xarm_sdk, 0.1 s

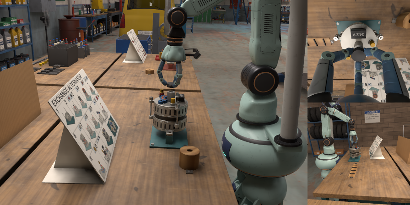R 331 22 230, 2 -1 -100, 52 86 1, 34, tips 0 -25 146, 21 12 146, -23 12 146. Base. Camera 338 1166 536, 5 -94 -32, -100 -6 3
arm.set_servo_cartesian([331.4, 21.9, 230.5, 179.7, 1.2, 149.0])
arm.set_gripper_position(202)
arm.move_thumb(0.0, -25.1, 146.1)
arm.move_index(20.7, 12.2, 145.8)
arm.move_middle(-22.5, 12.1, 146.1)
base.move(0.0, 0.0, 0.0)

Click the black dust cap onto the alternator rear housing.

arm.set_servo_cartesian([331.5, 21.9, 227.1, 179.6, 1.3, 148.9])
arm.set_gripper_position(113)
arm.move_thumb(0.0, -15.2, 142.2)
arm.move_index(9.9, 5.1, 140.9)
arm.move_middle(-10.3, 4.4, 140.1)
base.move(0.0, -0.2, 0.0)
